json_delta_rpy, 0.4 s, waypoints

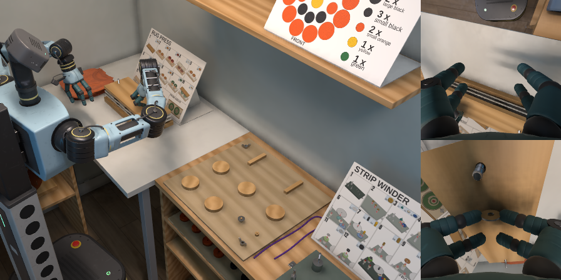R 561 17 94, 10 25 -96, -93 36 0, 19, tips 19 -18 109, 19 18 109, -19 15 107, -19 -15 107. L 340 164 161, 3 -31 -95, 1 95 -31, 77, tips 19 47 131, 19 -47 131, -19 -47 131, -19 48 131. Base. Camera -531 -1308 1257, 59 51 -63, 66 -75 1

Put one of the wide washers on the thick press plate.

{"right": {"position": {"x": 0.0, "y": 0.0, "z": -6.0}, "rotation": {"roll": 0.2, "pitch": -0.1, "yaw": 0.0}, "grip": 0.24, "thumb": {"thumb_x": 0.0, "thumb_y": -4.4, "thumb_z": -0.5}, "index": {"index_x": 0.0, "index_y": 4.8, "index_z": -0.1}, "middle": {"middle_x": 0.0, "middle_y": 4.5, "middle_z": 0.0}, "ring": {"ring_x": 0.0, "ring_y": -4.5, "ring_z": 0.0}}, "left": {"position": {"x": 0.0, "y": -0.7, "z": 0.1}, "rotation": {"roll": -0.3, "pitch": 0.0, "yaw": -0.7}, "grip": 0.70, "thumb": {"thumb_x": 0.0, "thumb_y": 0.2, "thumb_z": 0.0}, "index": {"index_x": 0.0, "index_y": -0.4, "index_z": 0.0}, "middle": {"middle_x": 0.0, "middle_y": -0.4, "middle_z": 0.0}, "ring": {"ring_x": 0.0, "ring_y": -0.1, "ring_z": 0.1}}, "base": {"forward": 0.6, "left": 0.7, "turn_left": 0.0}}
